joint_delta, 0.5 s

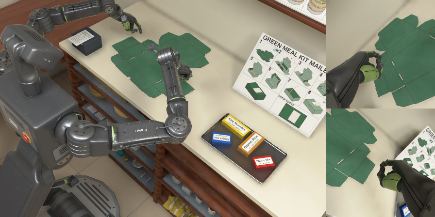R joints 84 37 -70 94 59 -88 54, 573 -168 1000, -9 0 -100, 100 -5 -9, 0, tips 33 78 95, 29 110 121, 6 40 64, -10 37 59, -22 37 55. L joints 91 37 -82 70 73 -67 28, 655 221 992, -5 0 -100, -99 14 5, 0, tips 33 -78 94, 29 -110 121, 5 -41 64, -10 -38 59, -22 -38 55. Torso joints 387. Base. Camera -288 -831 2084, 50 42 -76, 68 -73 5

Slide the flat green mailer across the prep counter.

R475336471241443594444500t500500501m500500499r499500500l501500500 L429473537300543615288500t500500500i500500500m500500500r500500500l500500500 B500500500
